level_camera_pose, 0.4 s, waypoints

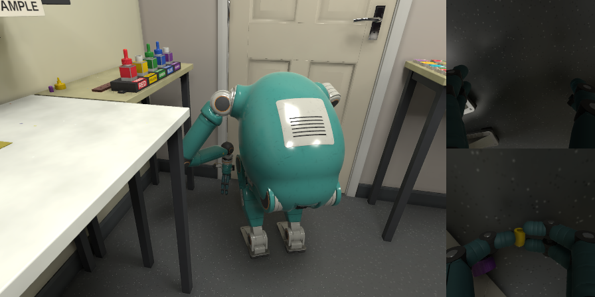R 184 1032 1434, 0 100 0, -57 0 -82, 8, tips 0 -14 129, 12 11 131, -12 11 131. L 30 894 1268, 1 100 0, 21 -1 98, 126, tips 0 75 145, 12 -74 147, -12 -74 147. Base. Camera 1056, 0 46 89, 100 -1 0
R546758608500600500443500418008t500500500i500500500m500500500 L508723567501600500521499598126t500500500i500500500m500500500 B500500500

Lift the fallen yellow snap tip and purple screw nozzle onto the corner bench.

R547752605500600500443500418000t500502500i500498499m500498499
